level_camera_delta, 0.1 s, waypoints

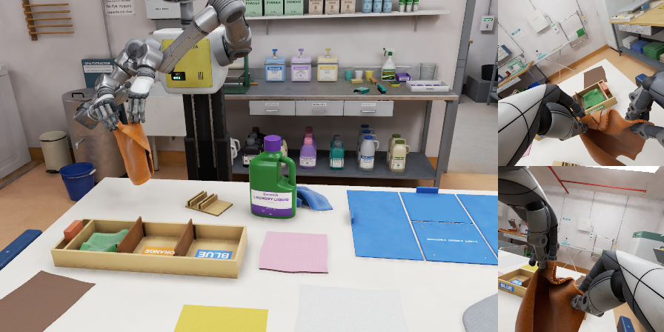R -507 445 1456, 39 80 -45, -16 -42 -89, 0, tips 17 42 135, 18 57 136, 6 53 135, -11 51 131. L -420 413 1436, -12 99 -2, 4 2 100, 0, tips 20 -57 132, 27 -74 136, 6 -73 134, -11 -70 131. Base. Camera 746, -1 40 92, 100 4 0

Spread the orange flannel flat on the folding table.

R510465495504459534501t503526489i503483494m500495498r500500500 L515520500500490518499t501485493i497514496m500501499r500500500 B500500500
